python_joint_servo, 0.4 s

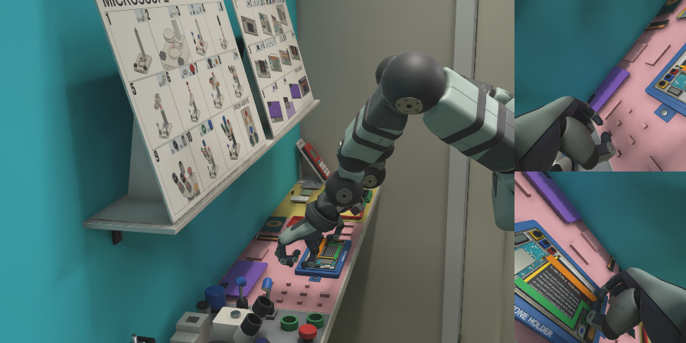R joints 114 2 57 108 69 23 21, 490 -38 21, 3 -6 -100, 99 -12 4, 0, tips 15 30 90, 15 48 91, 5 37 54, -8 35 48. L joints 137 30 29 123 37 19 -11, 495 202 60, 0 0 -100, -100 -1 0, 6, tips 14 -26 91, 15 -53 92, 5 -37 62, -8 -34 55. Torso joints 668. Base. Camera 210 1266 591, 31 -91 -28, -95 -31 -5
right.servo_j([1.990, 0.038, 0.998, 1.893, 1.213, 0.394, 0.366])
right.gripper.move(0.000)
right.move_thumb(0.015, 0.030, 0.090)
right.move_index(0.015, 0.048, 0.091)
right.move_middle(0.005, 0.037, 0.054)
right.move_ring(-0.008, 0.035, 0.048)
left.servo_j([2.382, 0.532, 0.514, 2.148, 0.639, 0.337, -0.199])
left.gripper.move(0.006)
left.move_thumb(0.014, -0.026, 0.091)
left.move_index(0.015, -0.053, 0.092)
left.move_middle(0.005, -0.037, 0.062)
left.move_ring(-0.008, -0.034, 0.055)
torso.move(0.668)
base.move(0.000, 0.000, 0.000)

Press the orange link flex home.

right.servo_j([1.977, 0.078, 0.988, 1.917, 1.155, 0.441, 0.335])
right.move_thumb(0.015, 0.034, 0.088)
right.move_index(0.016, 0.044, 0.089)
right.move_middle(0.005, 0.038, 0.054)
left.move_thumb(0.014, -0.027, 0.090)
